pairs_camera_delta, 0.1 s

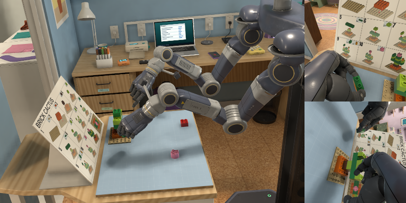R -67 0 1428, -44 72 54, -31 45 -84, 31, tips 15 15 124, 15 78 125, 6 44 73, -10 41 64, -22 40 57. L -103 117 1254, -31 55 77, 76 -34 55, 16, tips 16 -24 124, 16 -65 125, 6 -45 63, -10 -43 56, -22 -41 51. Base. Camera 1606, -8 -89 -45

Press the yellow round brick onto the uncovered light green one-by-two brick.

R: position x=+34 y=+6 z=+38 rotation rx=+0.5 ry=+8.6 rz=+1.9 grip=+1 thumb thumb_x=-1 thumb_y=-1 thumb_z=+0 index index_x=+0 index_y=+0 index_z=+0 middle middle_x=+0 middle_y=+0 middle_z=+1 ring ring_x=+0 ring_y=+0 ring_z=+2 little little_x=+1 little_y=+0 little_z=+1 | L: position x=-11 y=-20 z=+13 rotation rx=+0.9 ry=+7.8 rz=+3.8 grip=-15 thumb thumb_x=+1 thumb_y=-12 thumb_z=-2 index index_x=+1 index_y=+10 index_z=-3 middle middle_x=+0 middle_y=+0 middle_z=+0 ring ring_x=+0 ring_y=+0 ring_z=+0 little little_x=+1 little_y=+0 little_z=+0 | base forward=+0 left=+0 turn_left=+0.0
